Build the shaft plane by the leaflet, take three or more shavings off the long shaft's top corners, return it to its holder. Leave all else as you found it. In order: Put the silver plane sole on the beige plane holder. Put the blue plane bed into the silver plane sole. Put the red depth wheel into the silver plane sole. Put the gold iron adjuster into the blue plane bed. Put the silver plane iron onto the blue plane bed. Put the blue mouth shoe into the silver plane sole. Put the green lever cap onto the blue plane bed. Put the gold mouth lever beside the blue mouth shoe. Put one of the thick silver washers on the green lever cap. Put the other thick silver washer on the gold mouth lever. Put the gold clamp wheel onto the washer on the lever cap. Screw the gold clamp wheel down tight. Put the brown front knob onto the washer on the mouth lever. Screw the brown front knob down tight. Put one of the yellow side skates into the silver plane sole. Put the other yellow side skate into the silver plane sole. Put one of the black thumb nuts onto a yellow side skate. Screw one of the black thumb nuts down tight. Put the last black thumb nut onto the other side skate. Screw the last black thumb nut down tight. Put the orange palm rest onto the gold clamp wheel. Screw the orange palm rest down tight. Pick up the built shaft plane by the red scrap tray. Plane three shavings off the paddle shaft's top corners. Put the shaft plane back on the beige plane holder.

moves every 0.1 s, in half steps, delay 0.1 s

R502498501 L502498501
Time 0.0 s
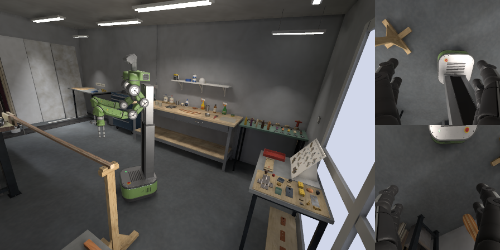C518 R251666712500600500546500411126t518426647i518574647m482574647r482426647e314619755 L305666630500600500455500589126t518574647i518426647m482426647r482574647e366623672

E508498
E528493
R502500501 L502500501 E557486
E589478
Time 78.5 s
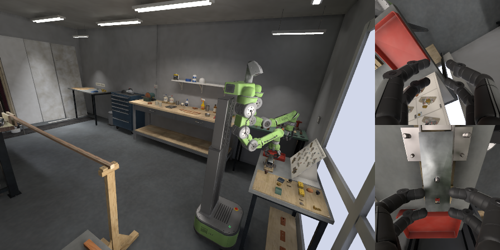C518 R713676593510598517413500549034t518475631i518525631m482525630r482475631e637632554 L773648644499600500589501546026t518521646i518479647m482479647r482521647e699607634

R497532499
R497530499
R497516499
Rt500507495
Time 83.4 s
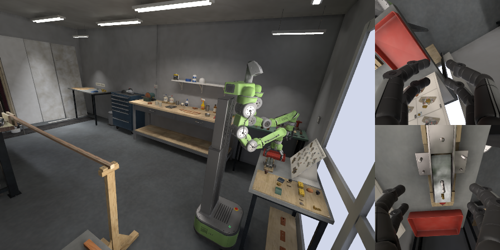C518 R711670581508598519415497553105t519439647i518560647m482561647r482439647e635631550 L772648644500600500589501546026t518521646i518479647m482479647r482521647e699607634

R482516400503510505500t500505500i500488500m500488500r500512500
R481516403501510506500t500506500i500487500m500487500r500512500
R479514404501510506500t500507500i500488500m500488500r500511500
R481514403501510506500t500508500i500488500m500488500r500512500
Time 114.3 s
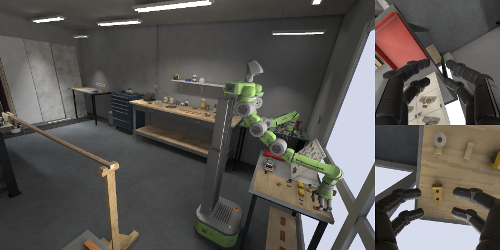C518 R722686454500600500532500595047t519469631i518531631m482531631r482469630e662610502 L772648644500600500589500546026t518521646i518479647m482479647r482521647e699607634

Rt500506500i500495500m500495500r500505500
Rt500504500i500495500m500495500r500505500
Ri500495500m500496500r500505500
hold
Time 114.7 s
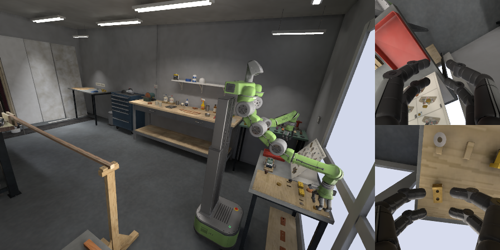C518 R722686454500600500532500595034t519476631i518526631m482525631r482475630e662610502 L772648644500600500589500546026t518521646i518479647m482479647r482521647e699607634

Rt500497500i500499500m500499500r500501500
Rt500502499i500494498m500494498r500505498
Rt500501500i500499500m500499500r500500501
Rt500503499i500495499m500496499r500504499
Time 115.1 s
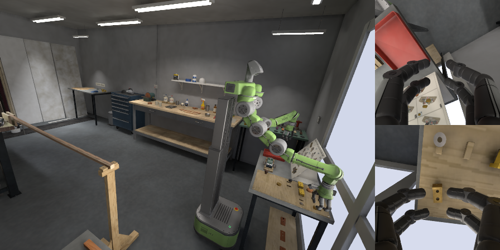C518 R722686454500600500532500595028t519476630i518520630m482521630r482479630e662610502 L772648644500600500589500546026t518521646i518479647m482479647r482521647e699607634

R497506502t500501501i500502501m500502501r500498501
R498520501
R498528501
R498526501e507498496
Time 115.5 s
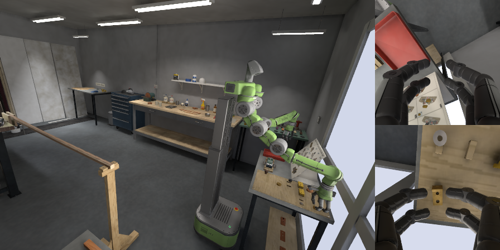C518 R722689454500600501532500595027t519478631i518521631m482521630r482479630e663610501 L772648644500600500589500546026t518521646i518479647m482479647r482521647e699607634

R497518502e504502500
R497506502e503498501
hold
hold
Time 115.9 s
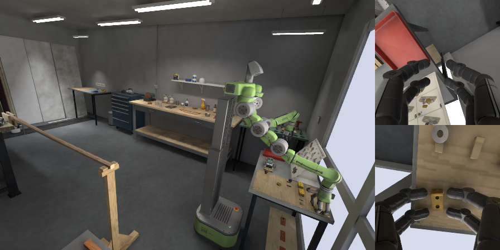C518 R722692454500600500532500595027t519478631i518521631m482522631r482478630e663610501 L772648644500600500589500546026t518521646i518479647m482479647r482521647e699607634

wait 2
Rt500506499i500494500m500494500r500505500
Rt500511499i500489500m500489500r500511500
Rt500502499i500497499m500498499r500502499
Rt500503498i500495497m500495497r500505497
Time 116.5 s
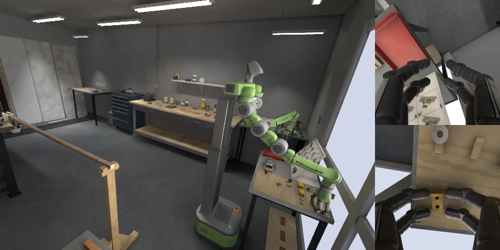C518 R722692454500600500532500595018t519483630i518517631m482517631r482482631e663610501 L772648644500600500589500546026t518521646i518479647m482479647r482521647e699607634

Rt500504497i500492495m500494496r500506496
Rt500506497i500491495m500492496r500508496
R497494502t500506498m500492497r500508497
R497484502i500492497
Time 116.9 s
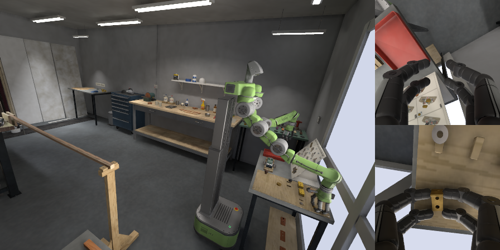C518 R722692454500600500532500595014t519485629i518514629m482514629r482485629e663610501 L772648644500600500589500546026t518521646i518479647m482479647r482521647e699607634

R497468502
R496446505m500492496r500508496
R493444527498490501500i500492496
R482460566498476501500
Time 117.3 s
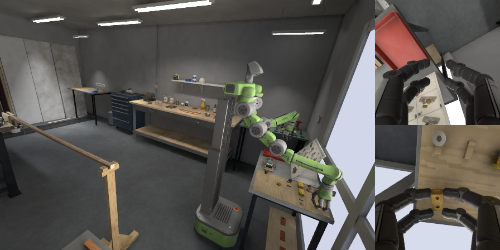C518 R722685455500600500532500595013t519485630i518515630m482514630r482486629e662612502 L772648644500600500589500546026t518521646i518479647m482479647r482521647e699607634

R474480596500466500500
R474492607503462501500
R472500608501462502500
R473502605501462502500
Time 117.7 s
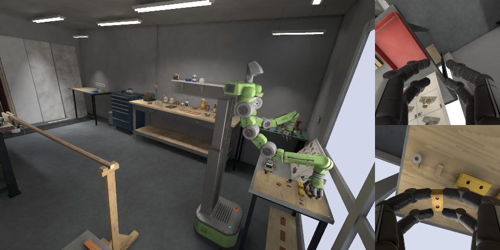C518 R718680473501600500510500599013t519485630i518515630m482514630r482486629e653623515 L772648644499600500589500546026t518521646i518479647m482479647r482521647e699607634

R474502607501462502500
R476500606501462502500
R473500605503462501500
R473502605503460501500
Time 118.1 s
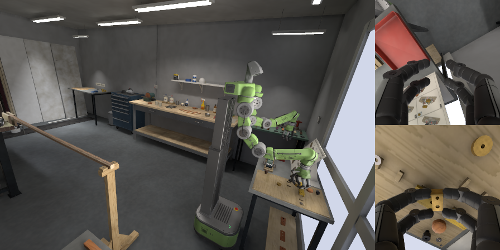C518 R713680496500600499482501598013t519485630i518515630m482514630r482486629e643630528 L772648644499600500589500546026t518521646i518479647m482479647r482521647e699607634

R474502607501460502500
R474500607501462502500
R473500605503462501500
R474500603503462501500
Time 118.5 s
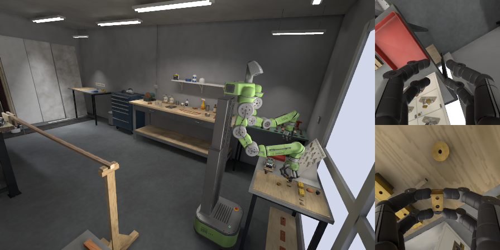C518 R707680519500600499454501589013t519485630i518515630m482514630r482486629e634633537 L772648644499600500589500546026t518521646i518479647m482479647r482521647e699607634

R474500603502464499500
R473500605502464499500i500493497m500491495r500508495
R473500605503462501500
R474500603501462502500
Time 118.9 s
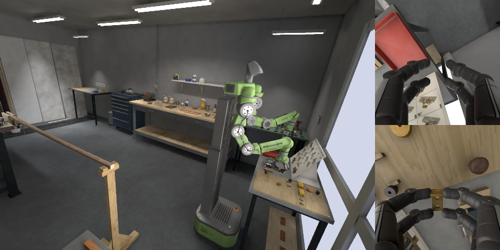C518 R702680542501600499431501573013t519485630i518515630m482514630r482485629e626634543 L772648644499600500589500546026t518521646i518479647m482479647r482521647e699607634

R477500592501466502500
R480500574503474501500
R487498546502482499500
R495498519502492499500
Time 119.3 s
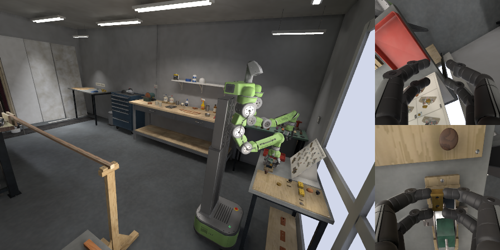C518 R697680562500600499415500553013t519485630i518515630m482514630r482486629e624635546 L772648644499600500589500546026t518521646i518479647m482479647r482521647e700607634

hold
hold
hold
hold
